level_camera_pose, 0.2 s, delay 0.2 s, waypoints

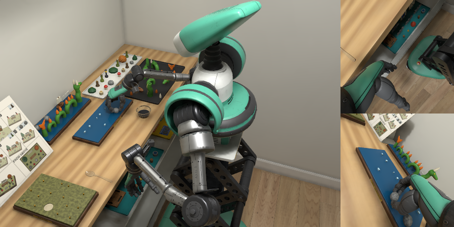R -262 992 1295, -8 100 -1, -98 -8 -19, 19, tips 15 28 124, 24 63 125, 6 61 125, -10 43 56, -22 42 51. L -78 1062 845, 54 79 -31, 60 -61 -51, 96, tips 15 12 123, 21 -106 124, 4 -106 125, -13 -107 122, -28 -104 102. Base. Camera 1035, 1 62 79, 100 -1 0
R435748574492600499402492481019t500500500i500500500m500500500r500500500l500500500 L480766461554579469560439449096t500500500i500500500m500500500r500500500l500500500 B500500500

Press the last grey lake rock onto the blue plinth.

R434749574492600499402492481005t501514496i499493497m500494498 L480766461553579470561439449096
